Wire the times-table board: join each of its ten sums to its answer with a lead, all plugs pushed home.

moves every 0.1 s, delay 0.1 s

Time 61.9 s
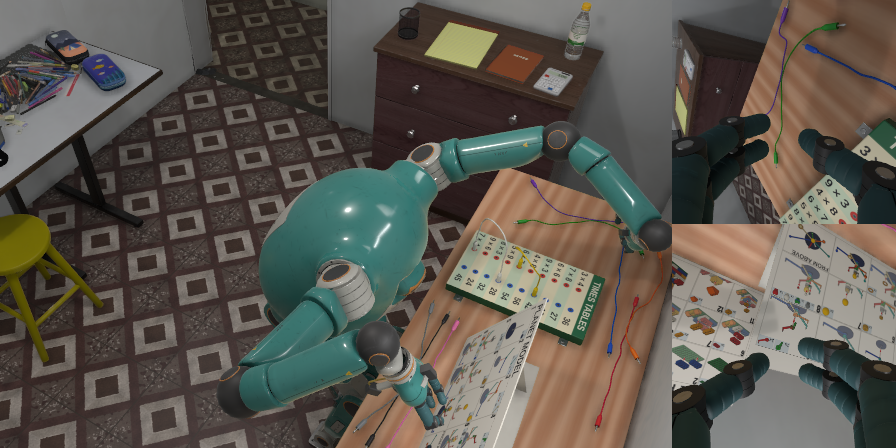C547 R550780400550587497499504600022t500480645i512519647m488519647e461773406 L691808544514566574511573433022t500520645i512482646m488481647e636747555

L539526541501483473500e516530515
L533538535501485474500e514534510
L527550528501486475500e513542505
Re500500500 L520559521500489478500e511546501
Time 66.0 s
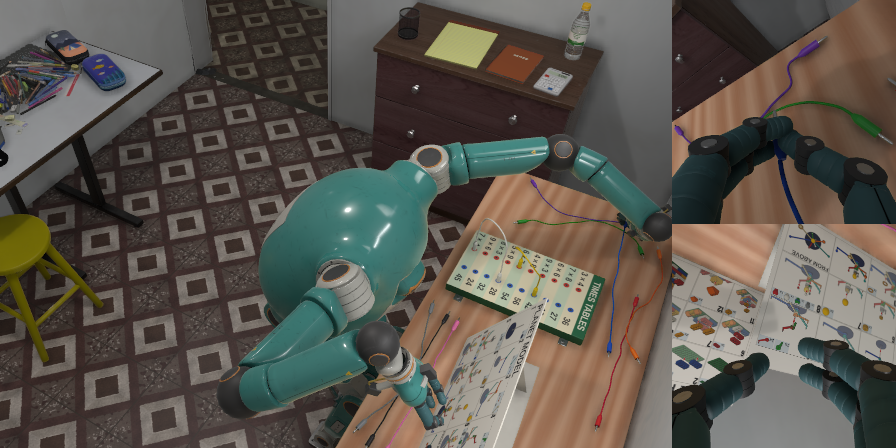C547 R550779400550587497499504600022t500480645i512519647m488519647e461773406 L709833572512572568554553435000t500504643i512498644m488487647e645768575

L453489488476511529500i500512494m500522490
L452496488475511528500
L452499488473511526500e490497534
L451501488472512525500
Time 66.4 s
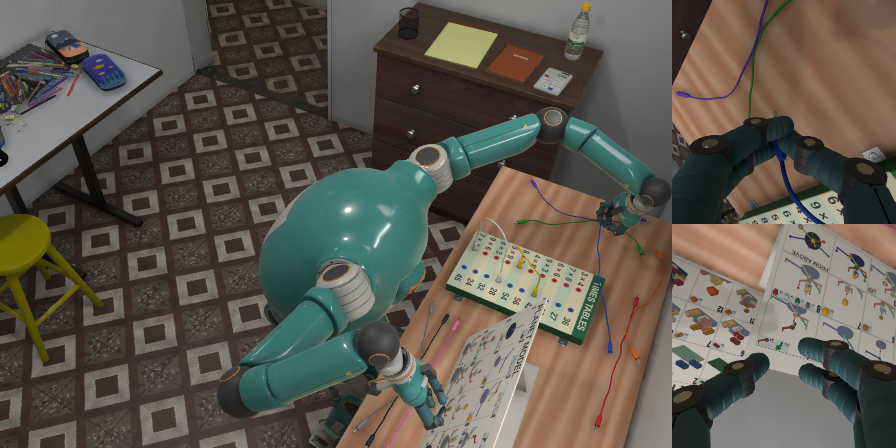C547 R550779400550587497499504600022t500480645i512519647m488519647e461773406 L688828566485591540519542411000t500504642i512499644m488487647e641762592

L450503486472512523500
L451510480472511520500
L453516472474509518500
L452519466480506513500
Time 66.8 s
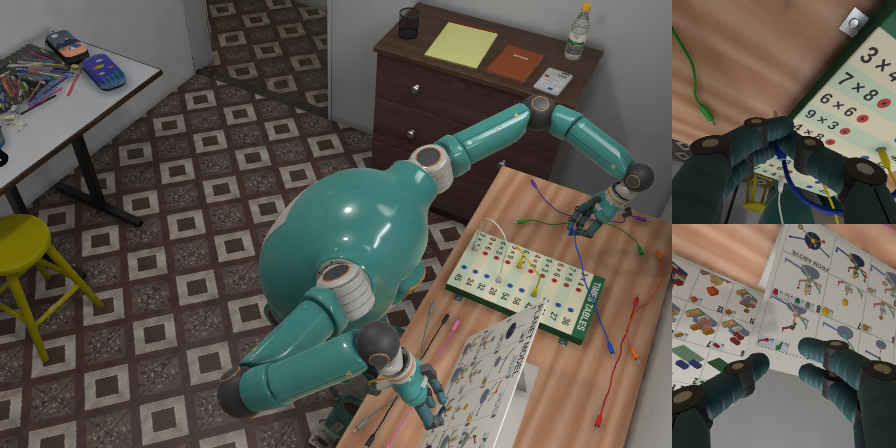C547 R550779400550587497499504600022t500480645i512519647m488519647e461774406 L666830558458591506492504400000t500504642i512499644m488487647e636764606

L452519465487504508500e499506505
L463514473494501504500e500500500
L477509483
L490506492t500486493i500510495m500521490
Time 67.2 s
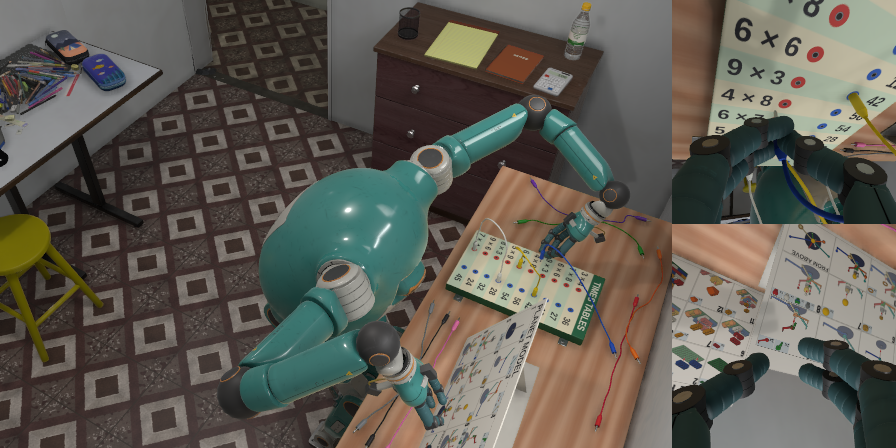C547 R550779400550587497499504600022t500480645i512519647m488519647e461774406 L646836545446584492486481403000t500504642i512499644m488487647e636766609

L497503498500500501500t500491496i500505498m500515494
Lt500495498i500502499m500511496
hold
Lt500494497
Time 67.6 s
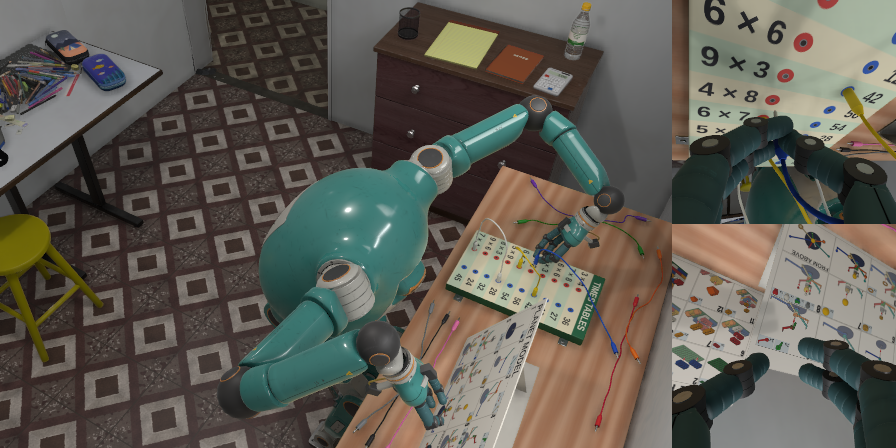C547 R550779400550587497499504600022t500480645i512519647m488519647e461773406 L643838543446583491486481403000t500505643i512498645m488487648e636766608

Lm500512495
L501503500500500501500
L501506500501500503500
L500508500501500503500
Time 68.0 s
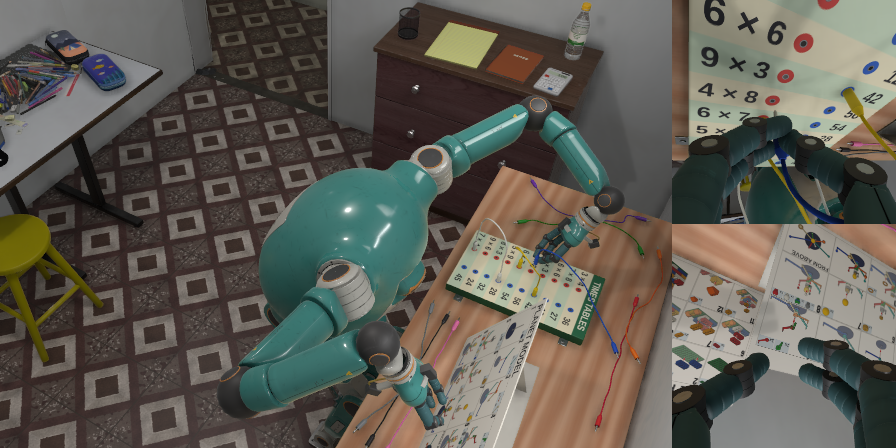C547 R550779400550587497499504600022t500480645i512519647m488519647e461773406 L644838543445583491486481403000t500505643i512498645m488487648e636766608

L499509499501500502500
L499507500
L498506500
L498506500
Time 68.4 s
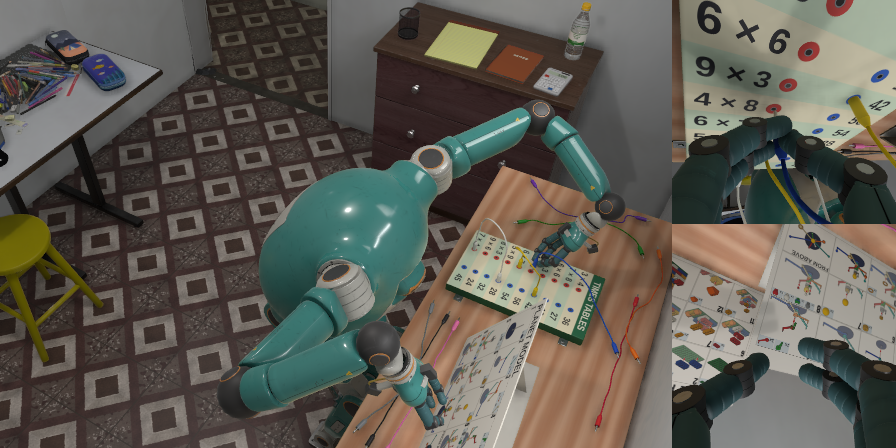C547 R550780400550587497499504600022t500480645i512519647m488519647e461774406 L643841543442581493487482403000t500505643i512498645m488487648e638768606

L499505500
L500504500
hold
hold
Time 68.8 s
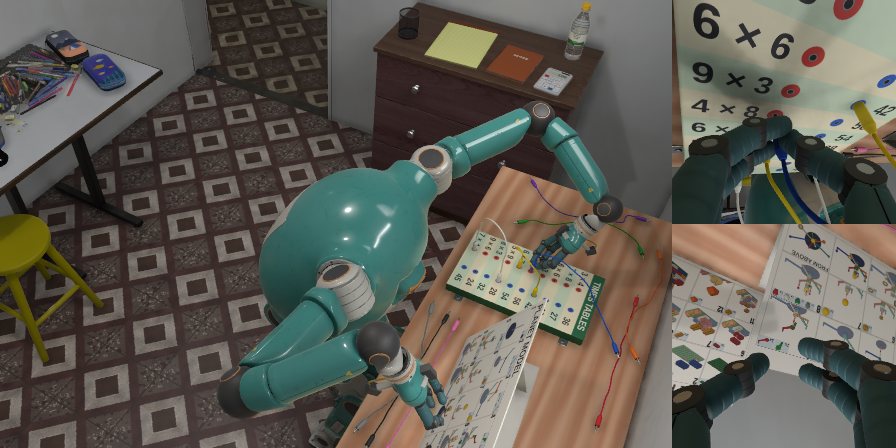C547 R550779400550587497499504600022t500480645i512519647m488519647e461774406 L643844543442581493487482402000t500505643i512498645m488487648e638769606

hold
L500503500
L500507501
L500511503501500500500
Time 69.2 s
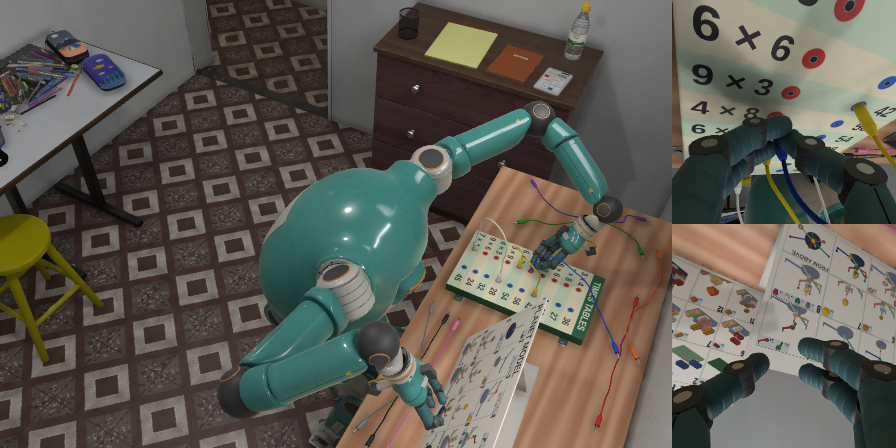C547 R550779400550587497499504600022t500480645i512519647m488519647e461773406 L643844543442581493487482403000t500505643i512498645m488487647e638769606

L500513504t500491496i500505498m500514495
L501513504501500499500t500489495i500507497m500515494
L502512504501500499500t500486493i500509495m500516493
Lt500484492i500510495m500517492
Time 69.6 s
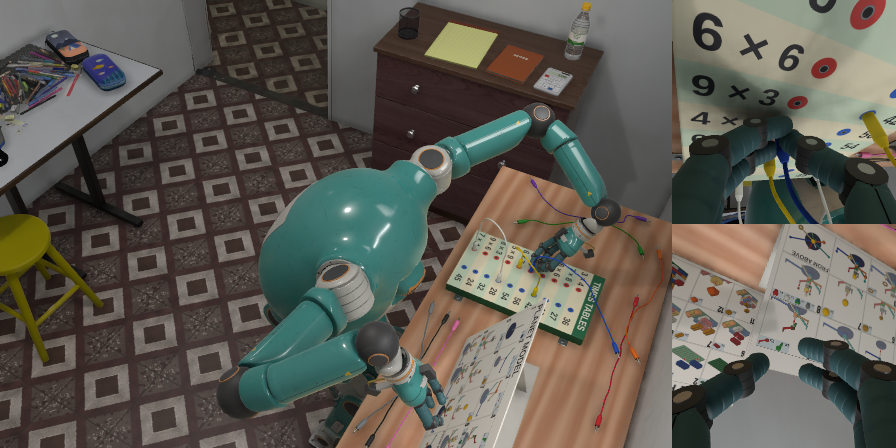C547 R549780400550587497499504600022t500480645i512519647m488519647e461773406 L642847543442581493487483402000t500505643i512499645m488489647e638770606

Lt500482490i500511494m500519491
Lt500481490i500512494
Li500511494m500519491
Lt500482490
